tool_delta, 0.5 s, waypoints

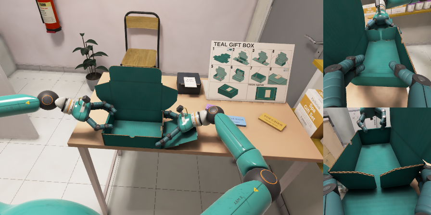R 13 623 579, -91 41 6, 7 3 100, 126, tips 0 -88 138, 12 87 138, -12 87 138. L -186 582 586, 89 46 9, 0 19 -98, 52, tips 0 34 145, 12 -35 147, -12 -35 147. Base. Camera 667, 2 66 75, 100 -4 0

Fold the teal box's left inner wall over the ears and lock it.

R500500500499499500500t500500500i500499501m500500500 L481504509500499501505t500505502i500500500m500500500 B500500500
